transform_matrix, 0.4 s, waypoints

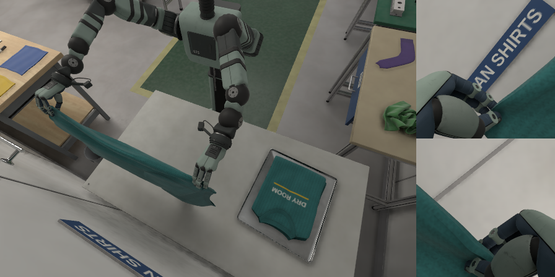R 741 -311 1310, 67 0 -74, 74 -1 67, 0, tips 13 24 104, 18 37 104, 3 37 105, -11 38 102. L 734 305 1311, 66 0 -75, -75 0 -66, 0, tips 14 -36 102, 19 -48 105, 5 -49 105, -10 -43 102. Base. Camera 836 429 1859, -38 -26 -89, -44 90 -8
right matrix: 0.006 0.745 0.667 0.741 1.000 -0.005 -0.003 -0.311 0.001 0.667 -0.745 1.310; gripper: 0.000; thumb: 0.013 0.024 0.104; index: 0.018 0.037 0.104; middle: 0.003 0.037 0.105; ring: -0.011 0.038 0.102
left matrix: -0.004 -0.747 0.664 0.734 -1.000 0.002 -0.005 0.305 0.002 -0.664 -0.747 1.311; gripper: 0.000; thumb: 0.014 -0.036 0.102; index: 0.019 -0.048 0.105; middle: 0.005 -0.049 0.105; ring: -0.010 -0.043 0.102
base: 0.000 0.000 0.000

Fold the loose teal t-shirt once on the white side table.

right matrix: 0.006 0.762 0.647 0.688 1.000 -0.011 0.003 -0.312 0.009 0.647 -0.762 1.259; thumb: 0.018 0.059 0.086; index: 0.014 0.017 0.092; middle: 0.004 0.028 0.098
left matrix: -0.003 -0.767 0.642 0.679 -1.000 -0.003 -0.008 0.304 0.008 -0.642 -0.767 1.261; thumb: 0.018 -0.066 0.083; index: 0.017 -0.028 0.096; middle: 0.004 -0.038 0.100
